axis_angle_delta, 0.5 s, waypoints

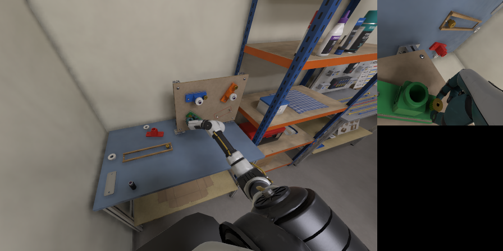R 633 -388 1012, 98 -21 0, 19 87 -46, 11, tips 14 27 125, 15 63 125, 6 44 74, -9 41 66, -21 40 59. Base. Head -30 42. Camera 65 -47 1544, 64 -37 -67, -50 -87 0

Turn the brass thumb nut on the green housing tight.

position: -0.1 0.0 -0.1; rotation: 0.92 -0.28 -0.27 0.1; gripper: 1.3; thumb: -1.3 0.1 0.0; index: 1.3 0.1 0.0; middle: 0.0 0.0 0.0; ring: 0.0 0.0 -0.1; little: 0.0 0.0 0.0
base: 0.0 0.0 0.0
